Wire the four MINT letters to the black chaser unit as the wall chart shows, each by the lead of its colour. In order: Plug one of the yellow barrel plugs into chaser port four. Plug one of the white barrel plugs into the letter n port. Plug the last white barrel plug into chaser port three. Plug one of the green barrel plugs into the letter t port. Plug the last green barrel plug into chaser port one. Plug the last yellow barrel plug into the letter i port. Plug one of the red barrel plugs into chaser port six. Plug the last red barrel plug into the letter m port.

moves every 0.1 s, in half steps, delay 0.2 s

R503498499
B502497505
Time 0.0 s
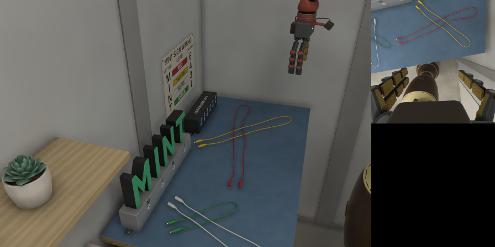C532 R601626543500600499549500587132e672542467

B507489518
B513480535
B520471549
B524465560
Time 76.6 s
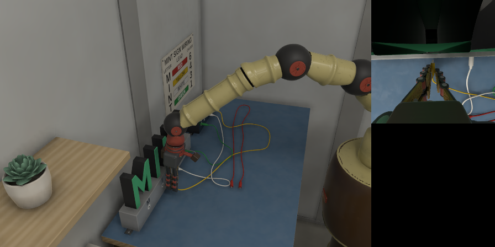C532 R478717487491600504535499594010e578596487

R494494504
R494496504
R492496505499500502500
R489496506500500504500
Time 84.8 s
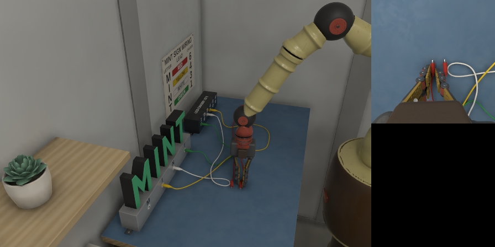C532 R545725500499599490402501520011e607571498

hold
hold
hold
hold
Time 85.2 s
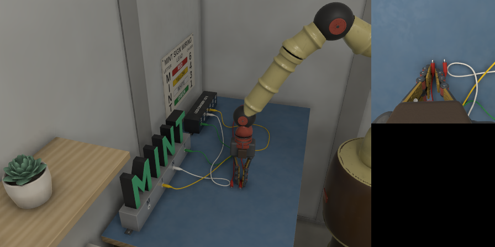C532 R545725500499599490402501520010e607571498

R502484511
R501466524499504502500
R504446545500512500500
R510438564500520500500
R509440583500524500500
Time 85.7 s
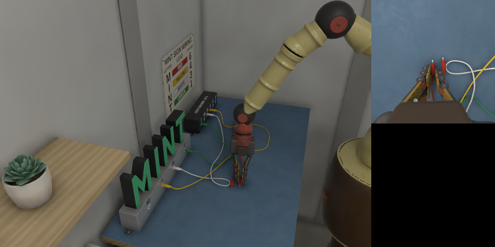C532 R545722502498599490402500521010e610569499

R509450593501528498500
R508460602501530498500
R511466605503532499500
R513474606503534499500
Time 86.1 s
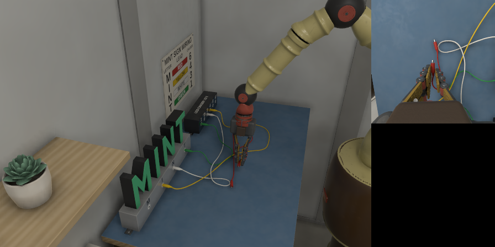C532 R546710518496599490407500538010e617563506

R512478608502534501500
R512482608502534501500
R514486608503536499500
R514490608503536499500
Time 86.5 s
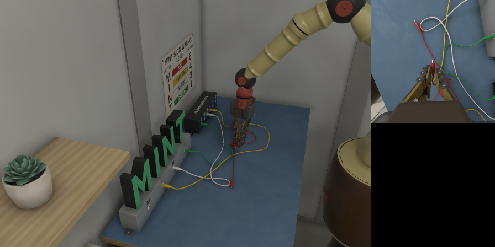C532 R548704541493599491419500559010e621562514

R512494608503536499500
R512494608502538501500
R513496606502538501500
R513496606502536501500
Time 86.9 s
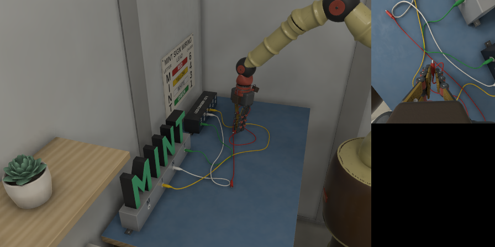C532 R551703565492599493438500579010e622565524

R513498606503536499500
R511498605503538499500
R511500605502538501500
R511500605502536501500
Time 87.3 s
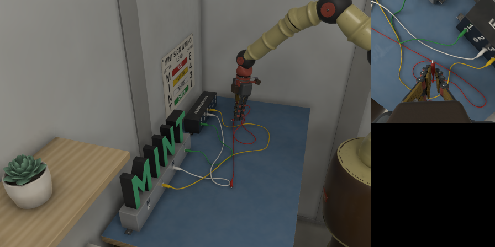C532 R553702589490599496462500593010e622569536

R511500605502534501500
R509504604502534501500
R507506604503534499500
R507510604503534499500
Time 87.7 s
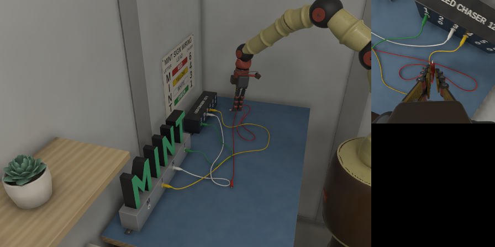C532 R555703613490599498489501599010e621576548

R502516601504532501500
R494530592504530501500
R486542580504526501500
R478544562502522501500
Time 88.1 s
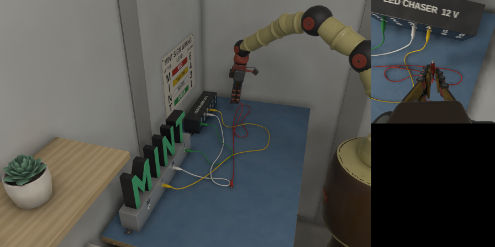C532 R556706636490600501514501599010e619588560

R472538545502518501500
R468520528504512501500
R466504515504508501500
R471494508
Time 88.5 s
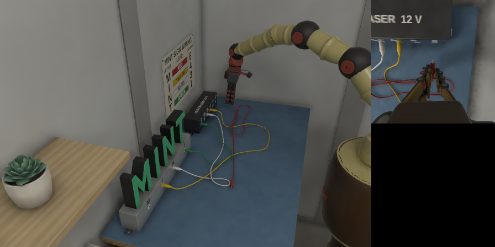C532 R551716651491600502532501595010e614604570

R477496504
R486498503
R494498500
R498496499
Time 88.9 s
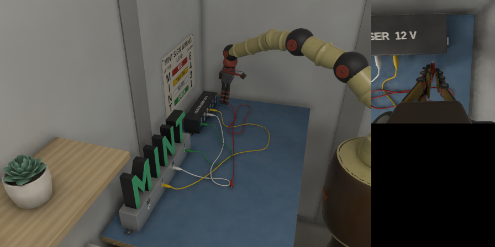C532 R545717655491599504535499594010e610611572

hold
R501496498
hold
hold
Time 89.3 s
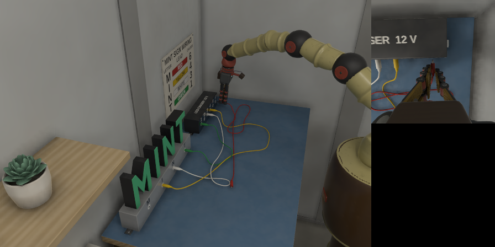C532 R543717655491599504535499594010e610612572

hold
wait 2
R502496494
R503494493
hold
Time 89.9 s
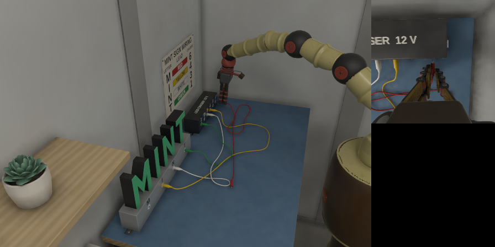C532 R543717655491599504535499594010e610613572

hold
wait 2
R501496496
hold
hold
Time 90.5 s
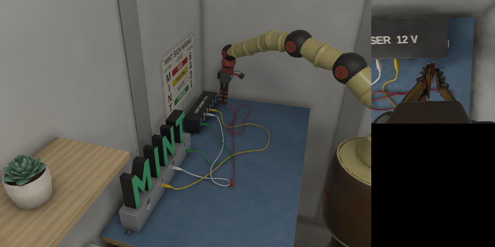C532 R543717655491599504535499594010e610612572

hold
R499494497
R494494498
R494494500498500499500
R494494500
R494494500
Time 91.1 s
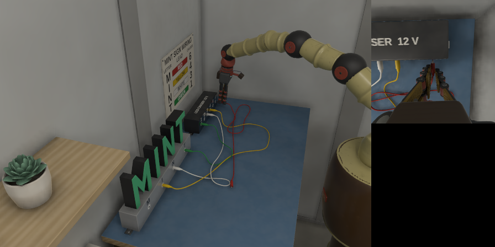C532 R542717655491599504535500594010e609612572

R494496500
R491496501501500503500
R489496502
R486496503503500503500
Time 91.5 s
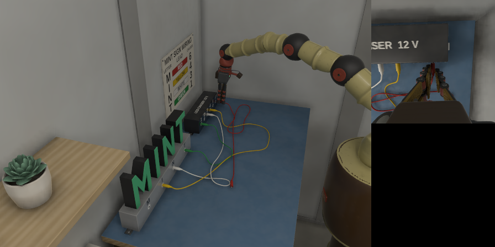C532 R541717655491600503535500594010e608615573

R483496504502500505500
R481494504
R483494504
hold
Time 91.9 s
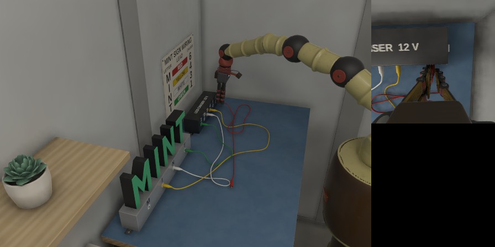C532 R539717656490599503535501594010e607618573

hold
R494494500
R499494497503500503500
R501494496502500501500
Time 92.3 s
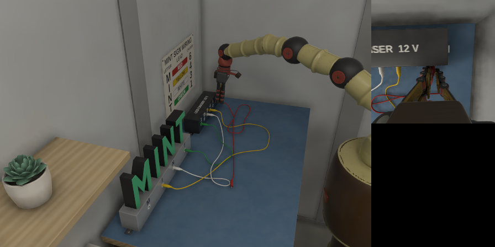C532 R539717656490600503535501594010e607619574

R504494495
R504494495500500500500
hold
hold
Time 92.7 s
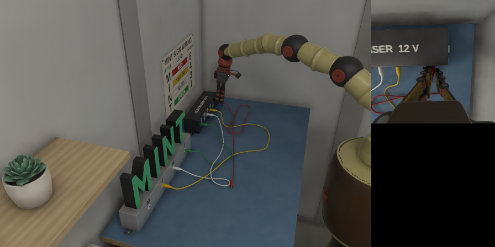C532 R539717656490599504535500594010e607617573

hold
hold
R504494495500500500515
hold
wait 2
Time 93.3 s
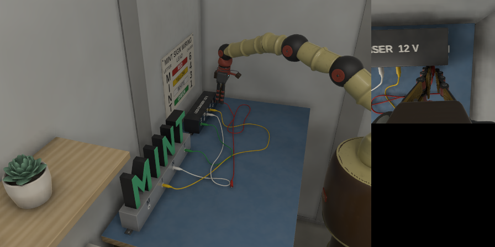C532 R539717656491599503535500594010e608616573

R504496495
hold
hold
hold
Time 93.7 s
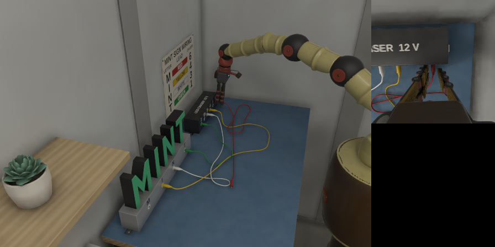C532 R540717656491600503535500594026e608616573

hold
R503494497
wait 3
R508480490
R513462477
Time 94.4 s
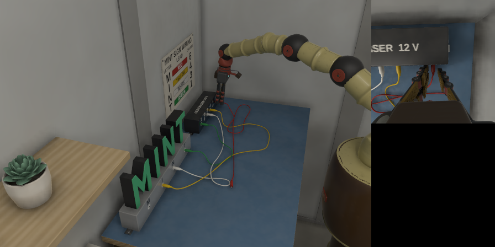C532 R539717656491600503535500594026e608616573

R515448454
R515450427500502500510
R513458406499502497500
R508470396499502497500
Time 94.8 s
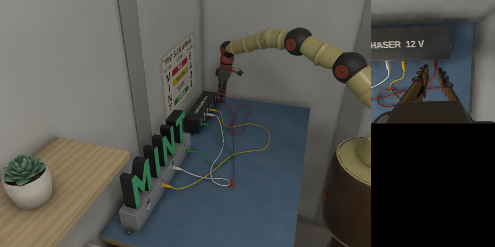C532 R541711651490599504535500594026e610607569

R500484393499502497500
R497490392497504497500
R493492390
R491494389497502497500
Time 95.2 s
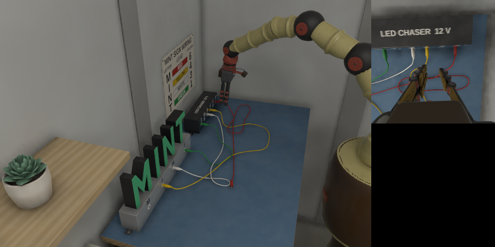C532 R543704630491600504537499593036e612589556

R489494389497504497500
R487496388
R487496390499504497500
R489498391497504497500
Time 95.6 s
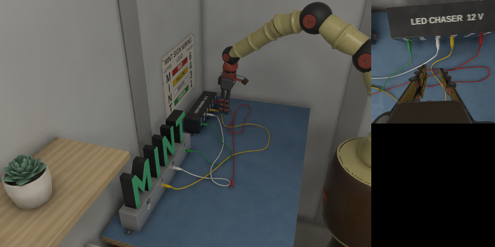C532 R541704606493600503539499592035e612579543

R487498390
R486500392496504499500
R486498392
R487500390497504497500
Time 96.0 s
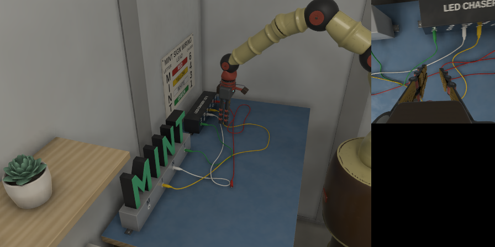C532 R537704582495600503541499591036e612573531

R485500389
R484502391498504499500
R484502391498504499500
R486504392497502497500
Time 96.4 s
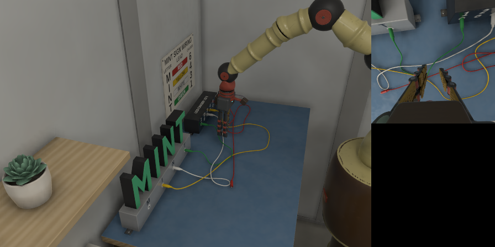C532 R534705558497600502544499590036e610570520

R486506392496502499500
R486508392496504499500
R486510392
R486514396498502499500
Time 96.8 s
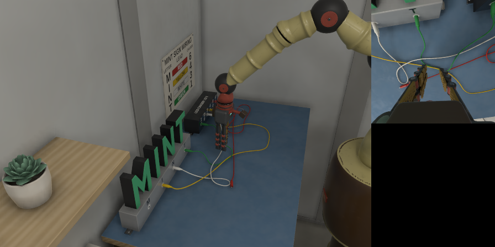C532 R530706535499600502546499589036e608569509

R489518406498502499500
R489518417496502499500
R492518433
R496518449497500501500
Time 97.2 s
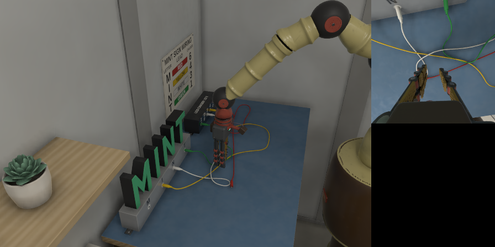C532 R527710512500600502548498588036e605570499

R498514465
R500510477
R501506485
R501504492
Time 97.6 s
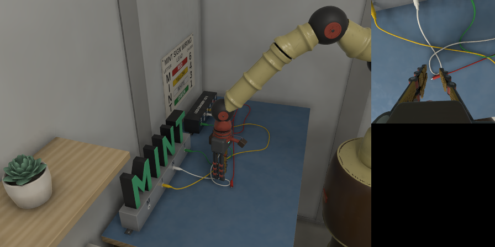C532 R526714500500600501549499587036e602572494

hold
R500498500
R502498501
hold
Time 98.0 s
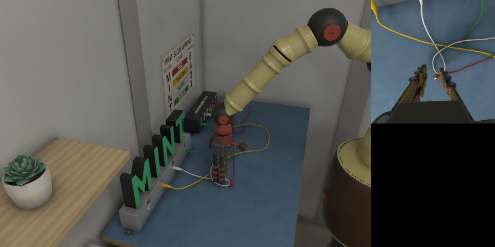C532 R525716497500600500549499587036e601573493

hold
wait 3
R502496505
R502496507
hold
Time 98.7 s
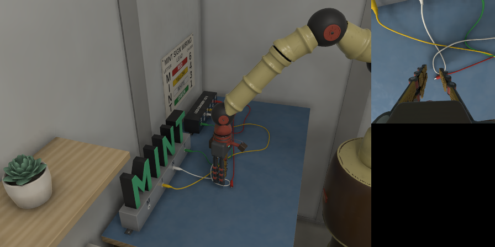C532 R525716497500600500549500587035e601573493

hold
hold
R497506503500494500486
R493516506500486500500
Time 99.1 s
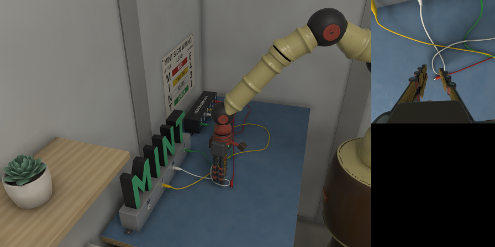C532 R525716498500600500549500587036e601573493

R495526507500484500500
R500528504500486500500
R504526501499490502500
R504522500
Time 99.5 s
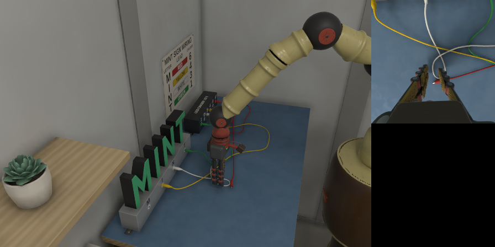C532 R524721498501600500540500592025e598576494

R504516501
R502508501
R501504503
hold
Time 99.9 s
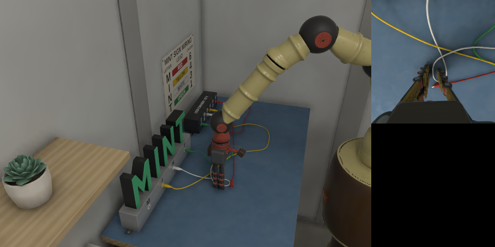C532 R524725498500600500537500593021e596579494

R501506503500500500490
R501506503500500500490
R502506501500500500490
hold
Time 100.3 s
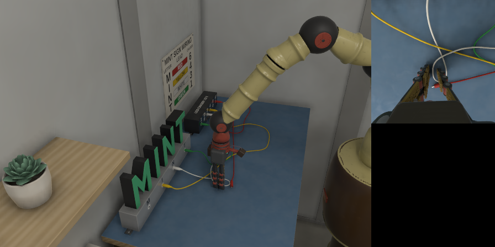C532 R524725498500600500537500593021e596579494

R502506501500500500480
Re485498499
hold
hold
